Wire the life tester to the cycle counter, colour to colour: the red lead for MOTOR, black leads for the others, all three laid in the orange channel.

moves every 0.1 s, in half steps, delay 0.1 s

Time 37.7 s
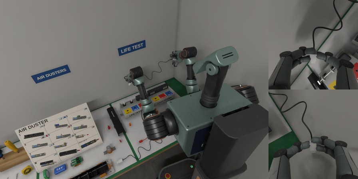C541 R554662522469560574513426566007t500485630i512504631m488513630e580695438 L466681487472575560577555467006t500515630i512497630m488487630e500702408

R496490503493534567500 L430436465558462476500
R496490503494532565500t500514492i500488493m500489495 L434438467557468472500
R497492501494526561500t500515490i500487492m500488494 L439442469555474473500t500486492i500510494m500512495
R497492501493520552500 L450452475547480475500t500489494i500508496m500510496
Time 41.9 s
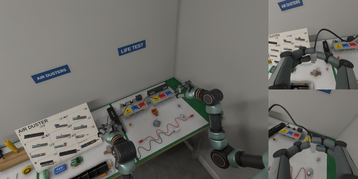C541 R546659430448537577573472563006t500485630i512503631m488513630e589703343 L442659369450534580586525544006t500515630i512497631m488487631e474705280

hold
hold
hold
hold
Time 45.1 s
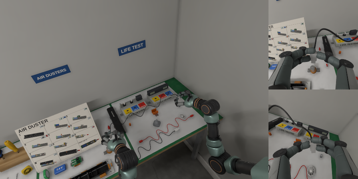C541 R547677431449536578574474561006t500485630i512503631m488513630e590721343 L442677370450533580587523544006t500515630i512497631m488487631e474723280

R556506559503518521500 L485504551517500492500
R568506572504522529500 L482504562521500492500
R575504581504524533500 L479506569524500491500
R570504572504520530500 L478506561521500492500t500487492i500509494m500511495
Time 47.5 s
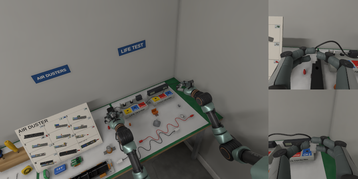C541 R560684471461518590592501539006t500485630i512503631m488513630e610719358 L437684412454518587588503547006t500515630i512498631m488487631e492720302

R485528491 L546528519
R485530489 L546530519
R485530489 L544530518
R483532490 L541530517
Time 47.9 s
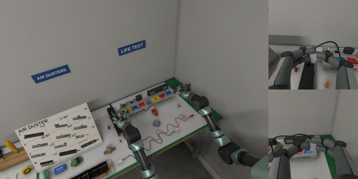C541 R556691469461518590592501539006t500485630i512503631m488513630e607721354 L447691417454518587588503547006t500515630i512498631m488487631e502722304

R483536490 L535538514
R485538491 L528542511
R486540491 L521540507
R489538490 L515538505
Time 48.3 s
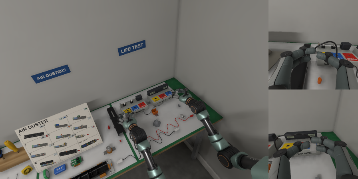C541 R552699468461518590592501539006t500485630i512503631m488513630e605724350 L454699420453518587588503547006t500515630i512498631m488487631e510724304

R493526492 L508526502
R495516496 L504516500
R497506496 L503506499
hold
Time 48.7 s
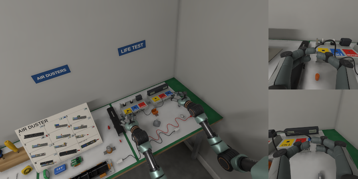C541 R550705467461517590592501539006t500485630i512503631m488513630e604726347 L456706422454518587588503547006t500515630i512498631m488487631e512725303

L501498498
hold
hold
hold
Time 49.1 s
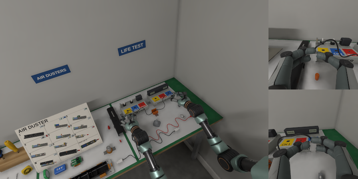C541 R550706466461518590592501539006t500485630i512503631m488513630e604726347 L456706422454518587588503547006t500515630i512498631m488487631e512725303

R500496500
L499496497
hold
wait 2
R491490496 L505490503
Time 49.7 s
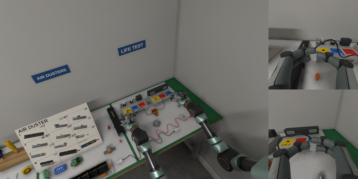C541 R550705467461518590592501539006t500485630i512503631m488513630e604726347 L456706422454518587588503547006t500515630i512498631m488487631e512725303

R479482493 L510482507
R460474490 L515474516
R444470492 L517468525
R429470500 L514468542503502499500
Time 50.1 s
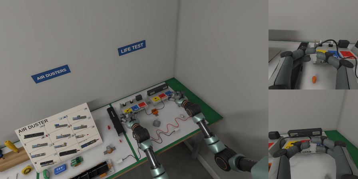C541 R544702466461517590592501539006t500485630i512503631m488513630e600724347 L458702424454518587588503547006t500515630i512498631m488487631e513724305

R416476509 L511476556
R414488519 L505490564
R415498526 L498498565
R427508523 L492508556m500511495
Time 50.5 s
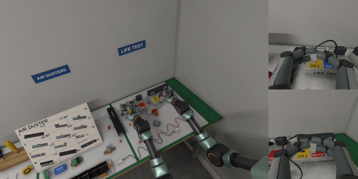C541 R526698469461518591592501539006t500485630i512503631m488513630e588715350 L460698437454517587589502546006t500515630i512498631m488487631e512715313

R439516518 L488514541t500486491i500510493m500512494
R458522509500498500500 L489522524t500485491i500511493m500513494
R476526504 L492526512t500488493i500508495m500510496
R491528500 L497528505
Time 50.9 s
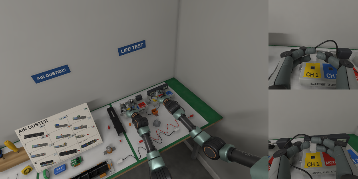C541 R515703473461518590592500540006t500485630i512503631m488513630e582705354 L457703445454517587589502546005t500515630i512498631m488487631e508707319

R496526498 L500526500
R501520498 L501520498m500510495
R504510497 L500510496
R504504497
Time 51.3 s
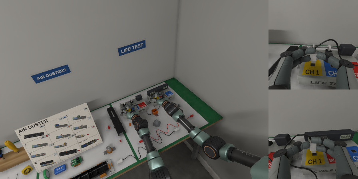C541 R513708473461517590592501540006t500485630i512503631m488513630e582704355 L457708446454517587589502546006t500515630i512498631m488487631e507707319

L502498496
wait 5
R504496497
hold
hold
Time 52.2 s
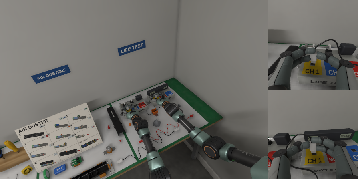C541 R514708473461518590592501540006t500485630i512503631m488513630e582704355 L457708446454517587589502546006t500515630i512498631m488487631e507707319

hold
R504498497 L499500497
R504500497 L499502497
R503504499503500499500 L499504497499498502500
R503506499 L500506500
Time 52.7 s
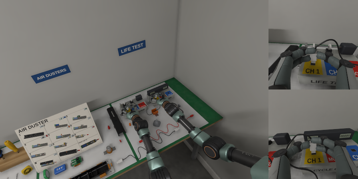C541 R514709473461518590592501540006t500485630i512503631m488513630e583704355 L457709446454517587589502546006t500515630i512498631m488487631e507707319

R503506499502502501500 L500506500
R503506499502502501500 L499506497502500501500
R501502498 L499506497
R503500499
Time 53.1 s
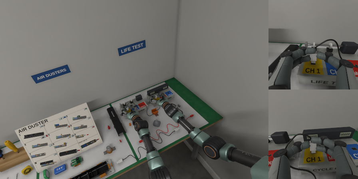C541 R514711474461516591592500539006t500485630i512503631m488513630e582704355 L457711447453517587588503547006t500515630i512498631m488487631e507706319

R502500501 L500500500
R503500499 L500500500
R501500498 L499502497
R502504496 L500504496
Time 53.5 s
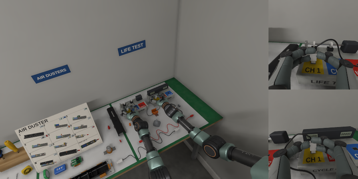C541 R514711474461516591592500539006t500485630i512503631m488513630e583703356 L456712447453516587588503547006t500515630i512498631m488487631e506706319

R504506497 L502508496
R504512497 L501514498t500487492i500509494m500511495
R504520497498500499500 L501522498498498499500t500486491m500512494
R503530499496500498500 L499532497495498497500t500485491i500511493m500513494
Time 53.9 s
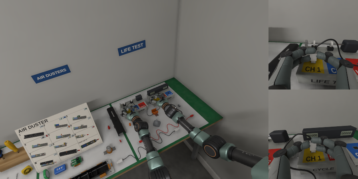C541 R514712474461515591592500539006t500485630i512503631m488513630e583703356 L456713447453516587588503547006t500515630i512498631m488487631e506706319

R503536499495500497500 L501538498t500484490m500513493
R503544499 L499548497495500497500
R502548501493500497500 L499554497493500497500i500511493
R503548499 L499556497
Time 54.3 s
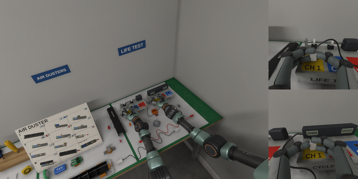C541 R514715474461516591592500539006t500485630i512503631m488513631e583701357 L457714447453516587588503547005t500515630i512498631m488487631e505704320

L498550499
hold
hold
R503546499
R503544499t500510493i500495495m500492496 L498546499t500489493i500504496m500508496
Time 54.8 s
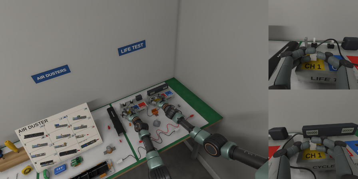C541 R514715474461516590592500540006t500485630i512503631m488513631e582700358 L457715447453516587588503547005t500515630i512498630m488487631e505703321

R503538499t500500498i500508499m500501499 L499540497t500499497i500490499m500499498
R503532499t500493501i500518500m500508500 L499534497t500507500i500482501m500492500
R504524497t500492501i500519500m500508500 L499526497t500508500i500480501m500492500
R506516496t500493500i500519501m500508500 L498516495t500508501i500480502m500492501
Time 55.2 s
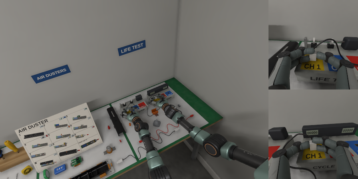C541 R513715474461517590592500540011t500483630i512507629m488516630e582701357 L457715447453518587588503547010t500516629i512494628m488484630e505704321

R509506495t500497499i500516502m500506500 L497508492t500503500i500482503
R506496492i500507501 L499498488i500485503m500496500
R508488484i500499501m500505501 L506486483i500498501
R510478478i500496500m500504501 L510476478500500500500i500504500
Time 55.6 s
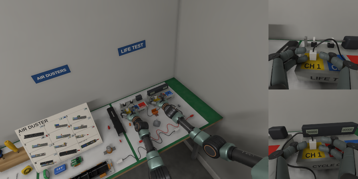C541 R514715474461520590592499539030t500477629i512526630m488522630e583704356 L457716447453520586588503547030t500523630i512474630m488478630e506706320

R514466474499500497500m500500501 L512466475497500501500i500506500m500500501
R517460473498500495500i500498500m500498500 L509460471493500501500m500502500
R521452474494498489500m500497500 L506452468488502503500
R524444476491498482500t500503500i500496500m500496500 L504444467480504504500t500497500i500504500m500504500
